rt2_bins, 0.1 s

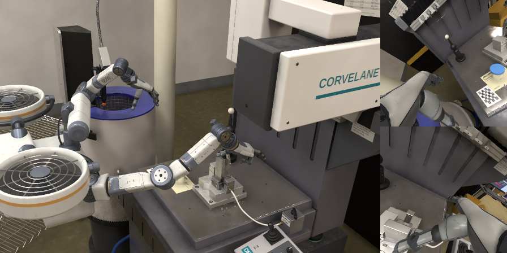R 629 -320 212, 10 12 -99, 99 -14 8, 96, tips 78 -26 98, 25 130 111, 4 145 108, -11 43 56, -22 41 51. L 431 170 302, 0 0 -100, -100 0 0, 96, tips 15 12 123, 21 -106 124, 4 -106 125, -13 -107 122, -28 -104 102. Camera -275 -1460 1118, 45 77 -46, 87 -49 4

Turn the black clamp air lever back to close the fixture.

0 132 112 125 134 122 117 0 130 129 126 128 129 127 128 129 127 128 128 128 128 128 128 128 128 128 128 128 128 0 128 128 128 128 128 128 128 128 128 128 128 128 128 128 128
